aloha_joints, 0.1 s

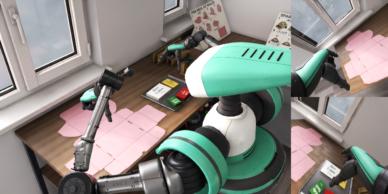R joints 43 69 -17 91 86 -64 -2, 575 -405 232, 11 23 -97, 97 19 16, 72, tips 15 -12 123, 15 105 124, 6 44 74, -10 40 66, -21 39 59. L joints 80 50 -44 123 62 -106 55, 475 168 319, 0 0 -100, -100 0 0, 72, tips 15 12 123, 15 -105 124, 6 -43 74, -10 -40 66, -21 -39 60. Torso joints 221. Base. Camera -190 661 998, 53 -60 -60, -75 -66 -1
[1.400, 0.873, -0.766, 2.153, 1.077, -1.843, 0.968, 0.75, 0.015, 0.012, 0.123, 0.015, -0.105, 0.124, 0.006, -0.043, 0.074, -0.010, -0.040, 0.066, -0.021, -0.039, 0.060, 0.757, 1.207, -0.291, 1.580, 1.500, -1.112, -0.042, 0.75, 0.015, -0.012, 0.123, 0.015, 0.105, 0.124, 0.006, 0.044, 0.074, -0.010, 0.040, 0.066, -0.021, 0.039, 0.059, 0.221, 0.000, 0.000, 0.000]

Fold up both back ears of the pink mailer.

[1.399, 0.875, -0.765, 2.153, 1.078, -1.842, 0.967, 0.74, 0.015, 0.012, 0.123, 0.015, -0.105, 0.124, 0.006, -0.043, 0.074, -0.010, -0.040, 0.066, -0.021, -0.039, 0.060, 0.849, 1.012, -0.407, 1.440, 1.461, -1.098, -0.269, 0.75, 0.015, -0.012, 0.123, 0.015, 0.106, 0.124, 0.007, 0.043, 0.074, -0.010, 0.040, 0.066, -0.021, 0.039, 0.059, 0.222, 0.000, 0.000, 0.000]
